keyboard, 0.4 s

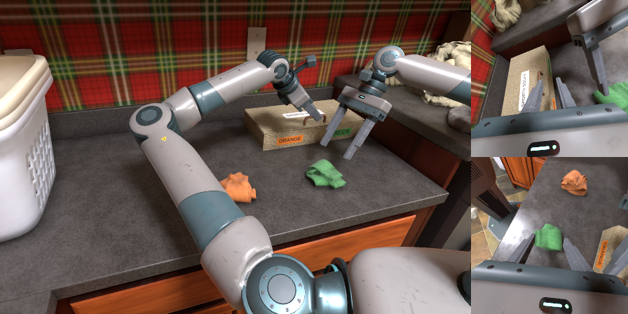R 297 422 688, -42 87 -27, -54 0 84, 74. L 264 384 845, 64 67 39, 29 26 -92, 35. Base. Camera 524, 1 55 83, 100 -2 0

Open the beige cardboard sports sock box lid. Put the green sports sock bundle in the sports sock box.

R> a6 f49 s5 z54 L> d14 f24 w35 j1
